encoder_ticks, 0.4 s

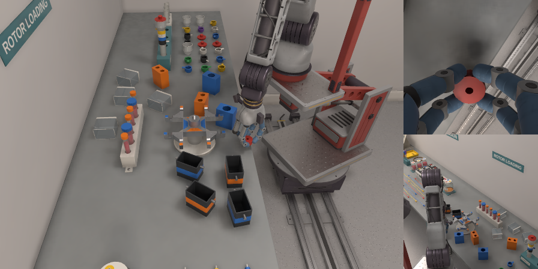R joints -33 30 127 1 22 -153, 654 236 42, 0 1 -100, -100 -9 0, 6, tips 19 -11 145, 18 10 145, -18 14 146, -18 -16 146. Torso joints 376. Base. Camera 1157 858 785, -34 -65 -68, -89 46 0
1671,2388,3496,2055,2304,310,6,19,-11,145,18,10,145,-18,14,146,-18,-16,146,376,0,0,2048

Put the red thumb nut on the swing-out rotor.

1740,2311,3436,2048,2444,296,0,19,-5,143,18,1,141,-18,2,141,-18,-5,142,376,0,0,2048
